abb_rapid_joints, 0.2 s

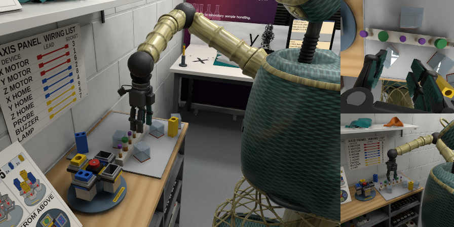R joints 116 21 76 114 -70 -77 99, 574 98 142, 1 1 -100, -19 -98 -1, 53. Torso joints 492. Camera 276 907 653, 20 -86 -48, -97 -24 3
MoveAbsJ [115.8,20.7,76.2,114.3,-69.8,-76.5,99.2], vmax, fine, tool0;
g_MoveTo 52.5;
Set_torso [492.4];

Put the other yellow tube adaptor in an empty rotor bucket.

MoveAbsJ [116.7,25.9,75.1,120.2,-69.9,-76.4,101.0], vmax, fine, tool0;
